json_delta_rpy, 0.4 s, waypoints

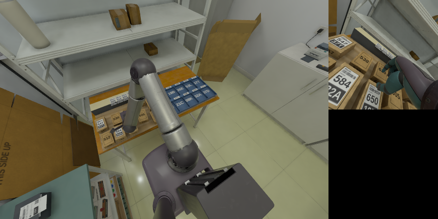R 512 185 866, 29 0 -96, 96 1 29, 22, tips 15 21 125, 15 72 126, 7 44 74, -10 40 66, -22 39 60. Base. Camera 5 121 1619, 49 -27 -83, -47 -88 0

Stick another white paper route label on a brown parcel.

{"arm": {"position": {"x": 165.6, "y": 46.9, "z": -4.1}, "rotation": {"roll": 0.2, "pitch": -23.6, "yaw": -0.1}, "index": {"index_x": -0.1, "index_y": -0.3, "index_z": 0.0}, "middle": {"middle_x": 0.0, "middle_y": 0.0, "middle_z": 0.1}, "ring": {"ring_x": -0.1, "ring_y": -0.3, "ring_z": 0.3}, "little": {"little_x": 0.4, "little_y": -0.3, "little_z": 0.3}}}
